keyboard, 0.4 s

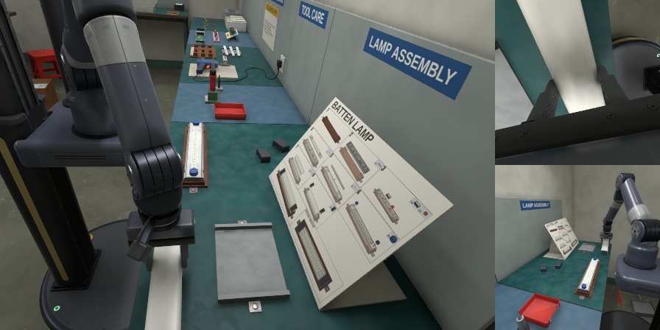R -117 486 348, 0 100 0, -99 0 -17, 55. Base. Camera 527, 5 57 82, 100 -9 0

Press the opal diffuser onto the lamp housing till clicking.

> a2 r54 w67 x9
